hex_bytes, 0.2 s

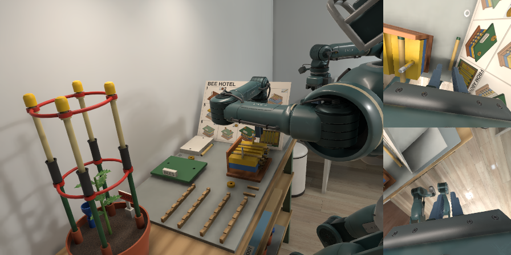R 486 372 1057, -1 100 -1, 77 1 64, 18. L 237 464 1021, -1 100 0, 49 0 87, 25. Base. Camera 566, -4 37 93, 99 11 0

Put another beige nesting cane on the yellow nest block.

800800800800800800D7299687584B7FA7257FFC4A800800800
